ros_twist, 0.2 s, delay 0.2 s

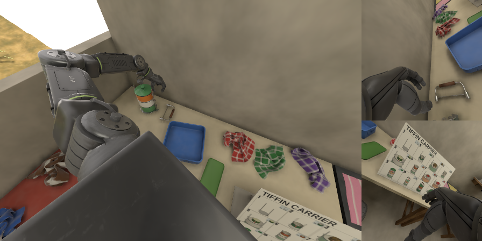R 59 -399 988, 0 0 -100, 100 0 0, 81, tips 13 -10 103, 18 89 104, 3 90 105, -11 90 102, -24 88 86. L 415 563 1035, -3 13 -99, -84 54 9, 34, tips 13 -16 104, 20 -62 105, 5 -63 105, -8 -34 56, -18 -33 50. Base. Head 45 55. Camera 102 52 1543, 40 40 -82, 71 -71 0

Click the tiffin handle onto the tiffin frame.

right_twist: {linear: {x: 0.000, y: 0.000, z: 0.000}, angular: {x: 0.00, y: 0.00, z: 0.00}}
right_gripper: {position: 0.081}
right_thumb: {thumb_x: 0.000, thumb_y: 0.000, thumb_z: 0.000}
right_index: {index_x: 0.000, index_y: 0.000, index_z: 0.000}
right_middle: {middle_x: 0.000, middle_y: 0.000, middle_z: 0.000}
right_ring: {ring_x: 0.000, ring_y: 0.000, ring_z: 0.000}
right_little: {little_x: 0.000, little_y: 0.000, little_z: 0.000}
left_twist: {linear: {x: 0.056, y: -0.077, z: -0.039}, angular: {x: 0.16, y: 0.10, z: -0.61}}
left_gripper: {position: 0.033}
left_thumb: {thumb_x: 0.000, thumb_y: 0.000, thumb_z: 0.000}
left_index: {index_x: 0.000, index_y: 0.000, index_z: 0.000}
left_middle: {middle_x: 0.000, middle_y: 0.000, middle_z: 0.000}
left_ring: {ring_x: 0.000, ring_y: 0.000, ring_z: 0.000}
left_little: {little_x: 0.000, little_y: 0.000, little_z: 0.000}
cmd_vel: {linear: {x: 0.000, y: 0.000}, angular: {z: 0.00}}
head: {pan: 0.00, tilt: 0.00}
